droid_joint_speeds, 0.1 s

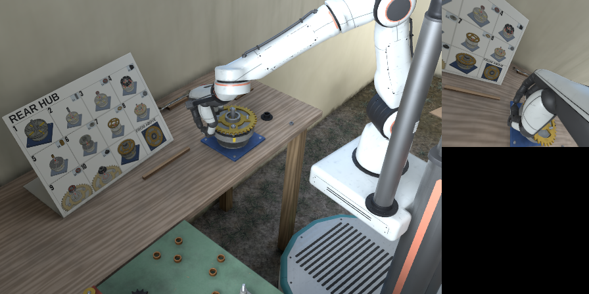R joints -63 9 110 -65 68 81, 424 413 107, 5 1 -100, 97 -22 5, 0, tips 25 52 155, 26 80 157, 9 64 90, -15 61 80, -31 60 72. Torso joints 394. Base. Camera -481 1053 957, 61 -47 -64, -62 -78 -1

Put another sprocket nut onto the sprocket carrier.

[0.29, -0.22, 0.16, -0.01, 0.13, -0.01, 1.00, 0.000, 0.000, 0.000, 0.000, 0.000, 0.000, 0.000, 0.000, 0.000, 0.000, 0.000, 0.000, 0.000, 0.000, 0.000, 0.000, 0.000, 0.000, 0.00]
